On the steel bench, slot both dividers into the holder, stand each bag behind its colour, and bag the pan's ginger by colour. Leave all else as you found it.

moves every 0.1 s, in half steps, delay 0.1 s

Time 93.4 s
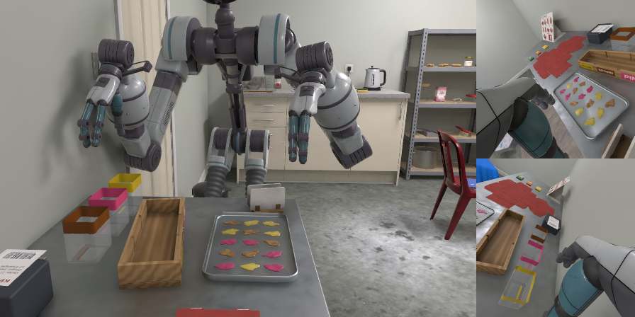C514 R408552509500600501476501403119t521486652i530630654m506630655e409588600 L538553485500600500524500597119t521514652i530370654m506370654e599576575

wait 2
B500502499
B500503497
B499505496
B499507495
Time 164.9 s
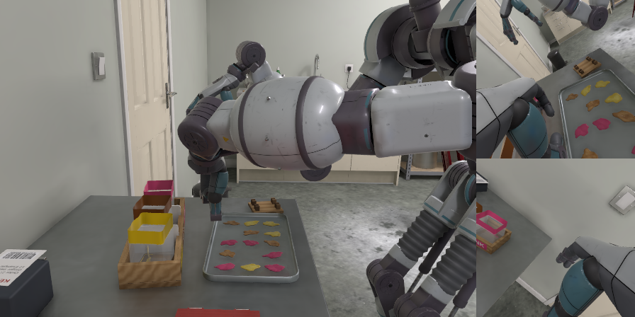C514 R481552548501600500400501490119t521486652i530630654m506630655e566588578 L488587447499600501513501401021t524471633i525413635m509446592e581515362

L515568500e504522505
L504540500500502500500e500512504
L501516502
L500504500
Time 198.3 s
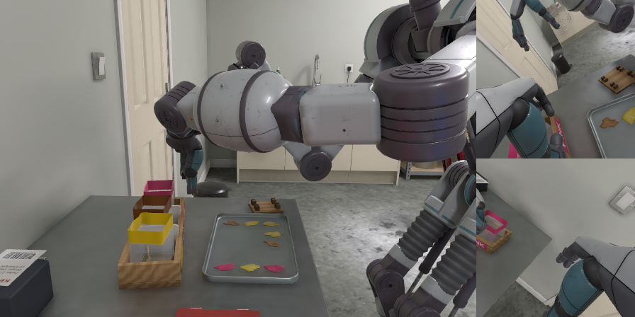C514 R481552548501600500400501490119t521486652i530630654m506630655e566588578 L475578472499600504507504400021t524471633i525413635m509446592e564518376

L572570492501534497500e524532490
L551576492501526497500e517534499
L527562497501514497500e509526505
L511538500
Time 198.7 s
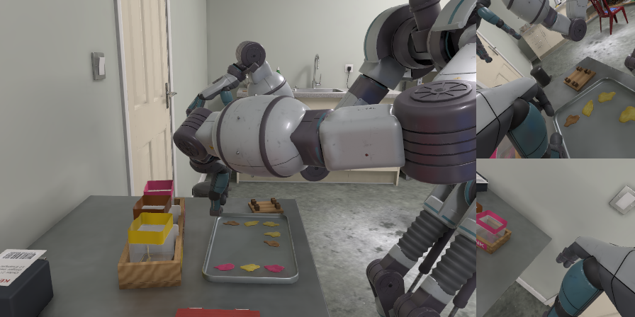C514 R481552548501600500400501490119t521486652i530630654m506630655e566588578 L489593470500600505486505401021t524471633i525413635m509446593e568524375

L503518501
hold
hold
hold
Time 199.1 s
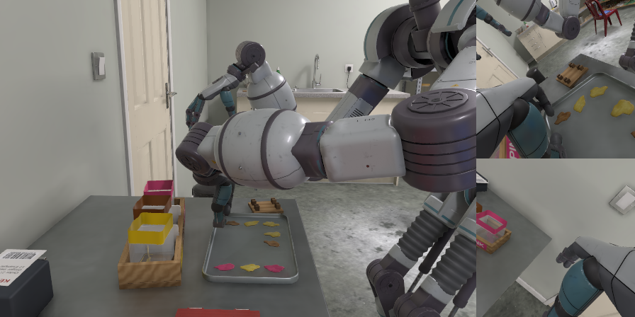C514 R481552548501600500400501490119t521486652i530630654m506630655e566588578 L490596470501600505485505401021t524471633i525413635m509446593e568525375

L514514498
L525526498500502500500
L521528498
L506518498
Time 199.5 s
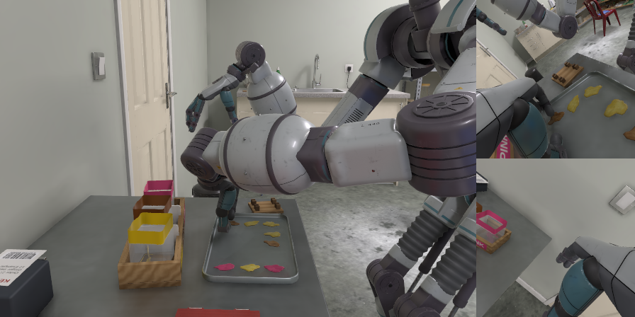C514 R481552548501600500400501490119t521486652i530630654m506630655e566588578 L493600470501600505484505401021t524471633i525413635m509446593e570527374

L499510487
L498506475
L499506466
L499504466
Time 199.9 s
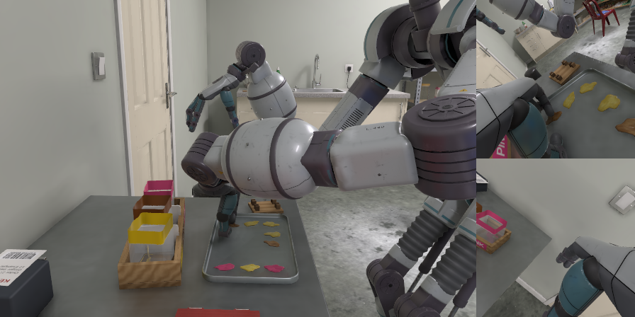C514 R481552548501600500400501490119t521486652i530630654m506630655e566588578 L493601465501600505484505401020t524471633i525413634m509446593e572527373

L499496477e506488489
L498486494
L486478523496506502500
L478478541494510500500
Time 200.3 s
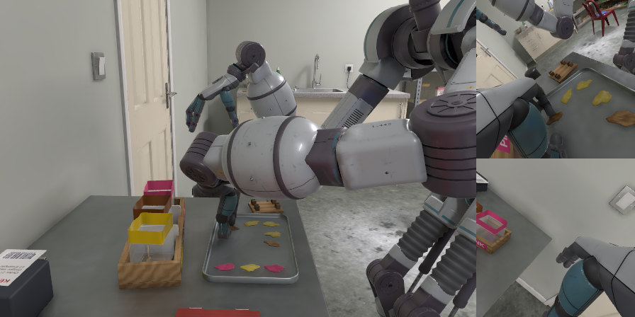C514 R481552547501600500400501490119t521486652i530630654m506630655e566588577 L492598464500600504483504402021t524471633i525413635m509446593e571525373

L483486533496508500500
hold
hold
L501500497
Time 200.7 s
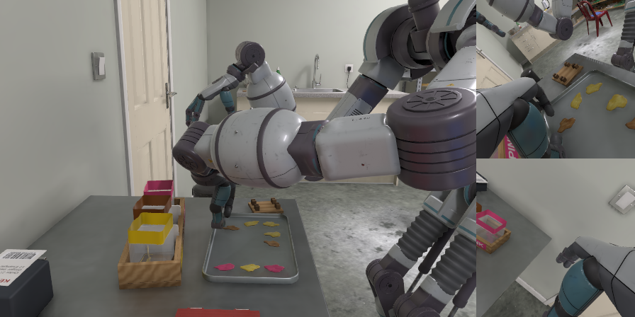C514 R480552548501600500400501490119t521486652i530630654m506630655e566588578 L490597469501600502479502402021t524471633i525413635m509446593e567525376

hold
hold
L499500503
L499502503
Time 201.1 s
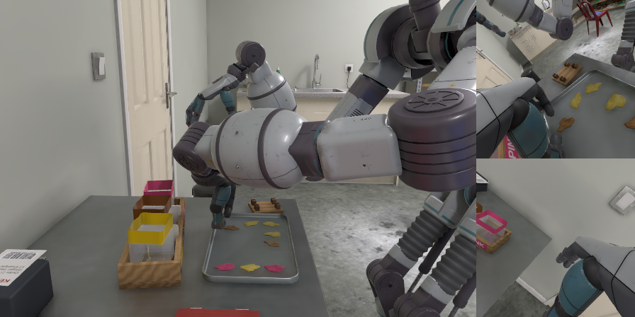C514 R480552548501600500400501490119t521486652i530630654m506630655e566588578 L490597469501600502479502402021t524471633i525413635m509446593e567525376

hold
hold
hold
L513510499t500497500i500503500
L525520498t500495500i500505500
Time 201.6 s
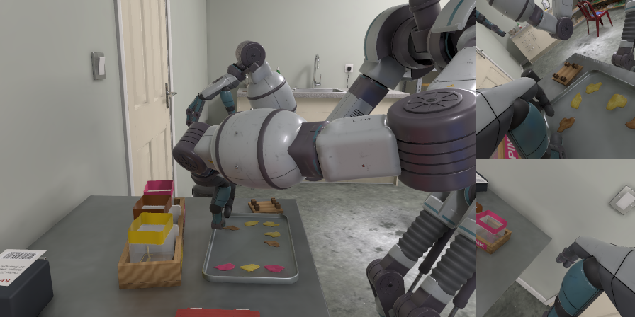C514 R480552548501600500400501490119t521486652i530630654m506630655e566588578 L490598469501600502479502402020t524470633i525413635m509446593e567526376

L523524499498500501500
L510516498i500505500
L502510499i500505500
L500504500t500499500i500505500
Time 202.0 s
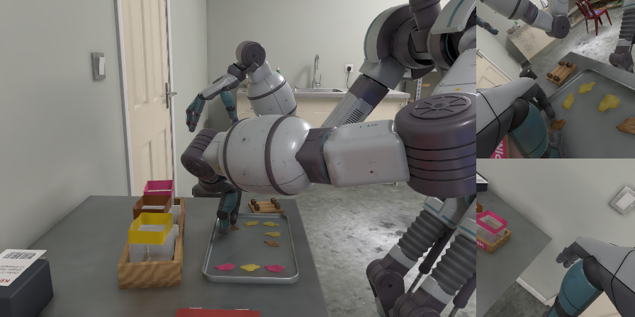C514 R481552548501600500400501490119t521486652i530630654m506630655e566588578 L493601468500600501479501402013t524466633i526419635m509446593e569527375

Lt500498500i500505500
Lt500497500i500505500
Lt500496500i500505500
Lt500496500i500504501
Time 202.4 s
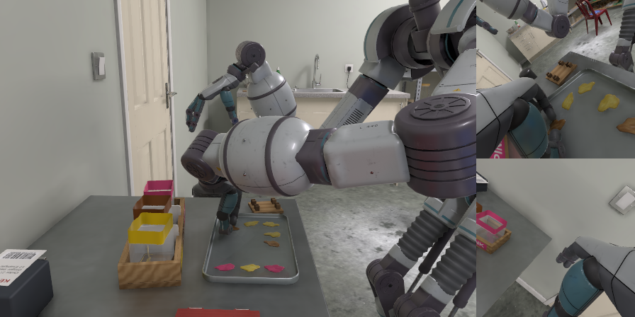C514 R481552548501600500400501490119t521486652i530630654m506630655e566588578 L493601468500600502479502402007t524463633i527425635m509446593e569527375

Lt500500499i500501499
Lt501498498i501502498m500500497
Lm500501496
L500500500t501496499i501504499m500501496e497492499
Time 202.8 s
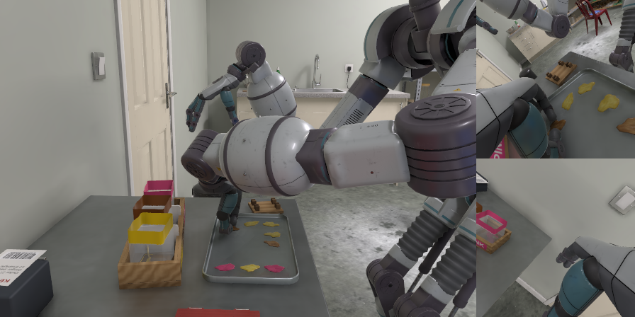C514 R480552548501600500400501490119t521486652i530630654m506630655e566588578 L493601468500600501479502402006t524463633i527426635m509446590e569527375

L500492500m500500496
L500480500m500500496
L500460500t500496499m500500496
L498448501
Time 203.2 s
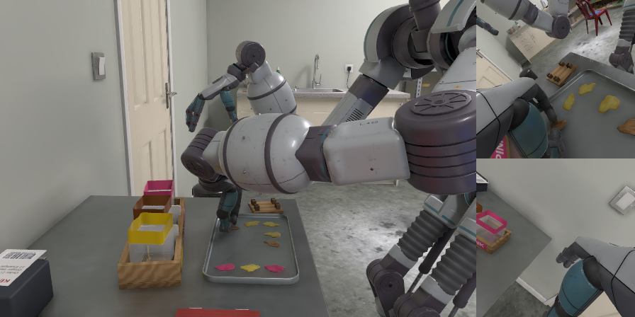C514 R480552548501600500400501490119t521486652i530630654m506630655e566588578 L494598468500600501479502402005t524463633i527427635m509446586e569524374

L498462501t500496499i500504499m500500497
hold
Lm500499498
hold
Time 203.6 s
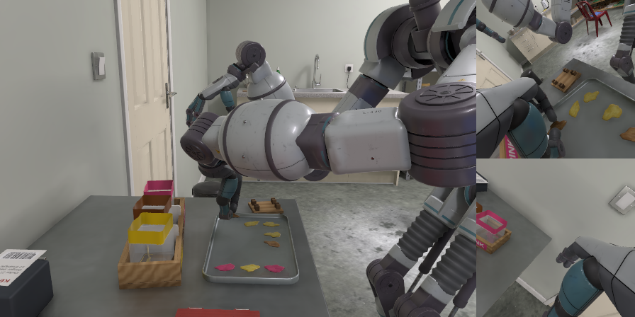C514 R481552548501600500400501490119t521486652i530630654m506630655e566588578 L493592469500600501479501402005t524462634i527428635m509446582e569523373

hold
hold
L502498499
hold
hold
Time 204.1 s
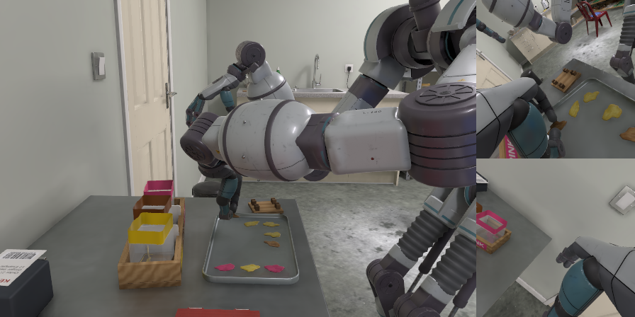C514 R481552548501600500400501490119t521486652i530630654m506630655e566588578 L494592468500600501479502402005t524462634i527428635m509446582e569523373

hold
L491470495
L478440489e490470498
L452430479e478466505
L429444469e466474518
